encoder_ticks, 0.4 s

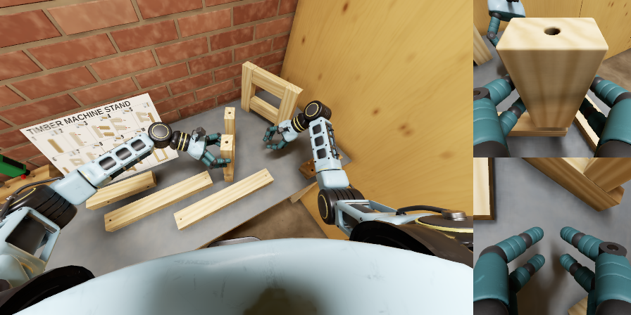R joints 21 12 5 80 45 -97 -23, 523 -211 869, 13 57 -82, 90 27 33, 18, tips 19 -17 131, 19 17 131, -19 17 131, -19 -17 131. L joints 46 38 -68 90 121 -53 10, 437 -13 950, -15 -89 -43, -99 17 -1, 56, tips 18 37 130, 19 -36 131, -19 -36 131, -19 37 131. Torso joints 765. Base. Camera 121 -9 1449, 51 -7 -86, -13 -99 0
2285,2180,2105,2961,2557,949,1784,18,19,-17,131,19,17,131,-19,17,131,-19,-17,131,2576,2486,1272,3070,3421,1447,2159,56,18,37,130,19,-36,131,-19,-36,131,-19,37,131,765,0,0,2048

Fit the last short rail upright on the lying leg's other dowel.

2285,2180,2105,2961,2557,949,1784,18,18,-17,131,19,17,131,-19,17,131,-19,-17,131,2564,2478,1273,3055,3419,1449,2137,41,18,15,126,19,-1,121,-19,0,120,-19,0,120,765,0,0,2048
